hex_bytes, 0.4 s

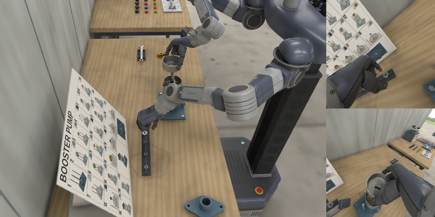R 56 696 999, -33 92 -21, -54 0 84, 53, tips 15 1 125, 15 94 126, 6 45 63, -10 43 56, -22 42 51. L -47 907 803, 0 100 1, 100 0 8, 21, tips 15 -22 125, 15 -72 126, 6 -43 74, -10 -40 66, -22 -39 60. Base. Camera 959, 2 70 71, 100 -2 0

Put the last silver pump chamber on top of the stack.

7BF7808478038017D29A8800800800800800800800800800800800800800800800800800800800800800C89800800800800800800800800800800800800800800800800800800
